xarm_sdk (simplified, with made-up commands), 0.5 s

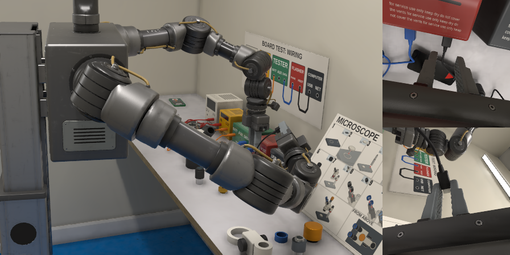R 601 25 239, 10 94 33, -64 -19 75, 15. L 619 312 81, 0 -2 -100, 13 -99 3, 29. Base. Camera 4 -1352 716, 22 93 -31, 98 -22 3
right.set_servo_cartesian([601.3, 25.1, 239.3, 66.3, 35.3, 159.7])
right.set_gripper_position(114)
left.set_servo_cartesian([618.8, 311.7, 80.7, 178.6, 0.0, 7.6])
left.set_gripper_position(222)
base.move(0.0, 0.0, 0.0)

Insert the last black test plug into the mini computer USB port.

right.set_servo_cartesian([600.7, 25.6, 240.1, 66.3, 35.3, 159.7])
right.set_gripper_position(0)
left.set_servo_cartesian([599.8, 243.8, 168.8, 148.0, -5.7, -11.7])
base.move(0.2, 0.0, 0.0)
